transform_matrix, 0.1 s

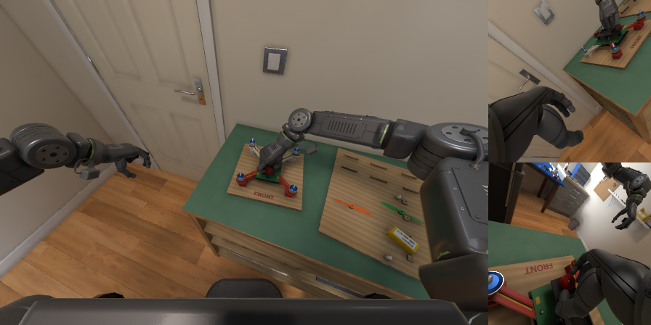R 485 -89 95, 0 -1 -100, -37 93 -1, 18, tips 14 18 91, 14 61 92, 5 37 62, -8 34 55, -18 33 50. L 429 316 172, 0 0 -100, -87 50 0, 32, tips 13 -17 104, 20 -62 105, 5 -62 105, -8 -34 55, -18 -32 50. Base. Head 0 50. Camera 131 1 563, 64 0 -77, 0 -100 0
right matrix: -0.931 -0.366 0.001 0.485 -0.366 0.931 -0.009 -0.089 0.002 -0.009 -1.000 0.095; gripper: 0.018; thumb: 0.014 0.018 0.091; index: 0.014 0.061 0.092; middle: 0.005 0.037 0.062; ring: -0.008 0.034 0.055; little: -0.018 0.033 0.050
left matrix: -0.496 -0.868 0.003 0.429 -0.868 0.496 0.002 0.316 -0.004 -0.002 -1.000 0.172; gripper: 0.032; thumb: 0.013 -0.017 0.104; index: 0.020 -0.062 0.105; middle: 0.005 -0.062 0.105; ring: -0.008 -0.034 0.055; little: -0.018 -0.032 0.050
base: 0.000 0.000 0.000
head: 0.002 0.871

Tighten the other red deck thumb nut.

right matrix: -0.650 -0.760 0.002 0.485 -0.760 0.650 0.000 -0.087 -0.001 -0.001 -1.000 0.096
left matrix: -0.497 -0.868 0.003 0.429 -0.868 0.497 0.001 0.317 -0.003 -0.002 -1.000 0.172; index: 0.020 -0.061 0.105; ring: -0.008 -0.034 0.056; little: -0.018 -0.032 0.049
